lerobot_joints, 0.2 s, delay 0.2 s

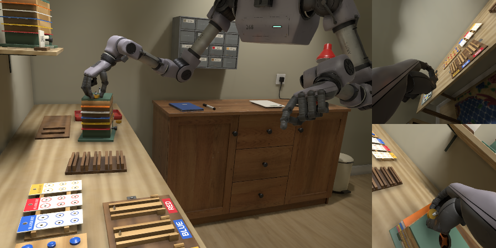R joints 19 24 94 20 -76 8, 570 -426 190, -1 0 -100, 99 -11 -1, 22, tips 15 28 124, 22 65 125, 5 66 125, -12 41 58, -27 38 53. L joints -15 27 124 2 -48 3, 471 388 220, 43 30 -85, -90 25 -36, 0, tips 32 -78 94, 26 -110 121, 5 -40 64, -11 -38 59, -27 -36 54. Torso joints 613. Base. Camera 1123 659 396, -68 -69 -26, -72 69 5
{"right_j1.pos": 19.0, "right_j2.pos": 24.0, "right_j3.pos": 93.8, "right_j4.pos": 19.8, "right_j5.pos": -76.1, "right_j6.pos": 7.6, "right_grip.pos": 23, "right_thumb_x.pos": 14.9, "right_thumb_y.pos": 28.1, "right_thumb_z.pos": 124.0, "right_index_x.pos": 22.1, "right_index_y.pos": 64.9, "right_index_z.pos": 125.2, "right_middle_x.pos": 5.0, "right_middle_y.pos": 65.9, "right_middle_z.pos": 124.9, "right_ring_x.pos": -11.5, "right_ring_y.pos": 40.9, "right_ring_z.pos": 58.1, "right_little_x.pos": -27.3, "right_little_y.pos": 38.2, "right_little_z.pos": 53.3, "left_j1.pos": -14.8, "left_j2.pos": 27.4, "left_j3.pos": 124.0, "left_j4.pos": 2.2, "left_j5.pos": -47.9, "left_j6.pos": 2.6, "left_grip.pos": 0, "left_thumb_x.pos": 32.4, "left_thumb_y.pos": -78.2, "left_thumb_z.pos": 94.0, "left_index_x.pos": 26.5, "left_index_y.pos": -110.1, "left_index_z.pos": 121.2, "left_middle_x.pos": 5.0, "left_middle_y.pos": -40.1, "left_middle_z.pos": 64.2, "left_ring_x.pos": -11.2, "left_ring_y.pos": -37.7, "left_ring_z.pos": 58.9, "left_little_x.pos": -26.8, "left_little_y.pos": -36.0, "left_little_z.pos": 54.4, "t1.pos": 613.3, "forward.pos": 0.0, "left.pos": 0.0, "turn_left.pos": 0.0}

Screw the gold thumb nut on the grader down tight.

{"right_j1.pos": 25.9, "right_j2.pos": 9.7, "right_j3.pos": 82.7, "right_j4.pos": -21.1, "right_j5.pos": -86.7, "right_j6.pos": 52.4, "right_grip.pos": 8, "right_thumb_x.pos": 17.3, "right_thumb_y.pos": 42.6, "right_thumb_z.pos": 120.0, "right_index_x.pos": 21.1, "right_index_y.pos": 58.0, "right_index_z.pos": 123.3, "right_middle_x.pos": 5.0, "right_middle_y.pos": 59.4, "right_middle_z.pos": 122.8, "right_ring_x.pos": -11.6, "right_ring_y.pos": 42.3, "right_ring_z.pos": 55.8, "right_little_x.pos": -27.2, "right_little_y.pos": 38.9, "right_little_z.pos": 51.6, "left_j1.pos": -14.8, "left_j2.pos": 27.3, "left_j3.pos": 124.0, "left_j4.pos": 2.2, "left_j5.pos": -47.9, "left_j6.pos": 2.5, "left_grip.pos": 0, "left_thumb_x.pos": 32.3, "left_thumb_y.pos": -78.2, "left_thumb_z.pos": 94.0, "left_index_x.pos": 26.7, "left_index_y.pos": -109.6, "left_index_z.pos": 121.0, "left_middle_x.pos": 5.0, "left_middle_y.pos": -39.9, "left_middle_z.pos": 65.0, "left_ring_x.pos": -10.8, "left_ring_y.pos": -37.7, "left_ring_z.pos": 58.9, "left_little_x.pos": -26.9, "left_little_y.pos": -36.0, "left_little_z.pos": 54.3, "t1.pos": 613.4, "forward.pos": 0.2, "left.pos": 0.2, "turn_left.pos": 0.0}
